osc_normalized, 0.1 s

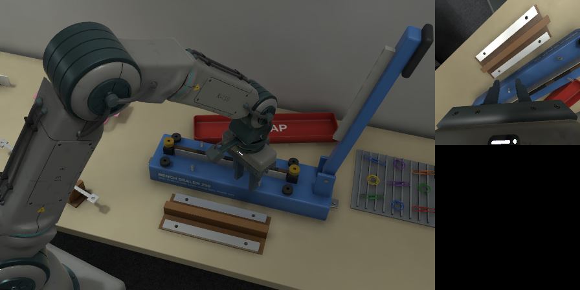R 466 -244 119, 0 -1 -100, 35 94 -1, 34. Base. Camera -138 -466 951, 60 29 -75, 45 -89 2

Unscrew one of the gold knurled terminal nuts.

[0.035, -0.025, 0.002, 0.002, 0.001, -0.316, 0.39, 0.000, 0.000, 0.000]
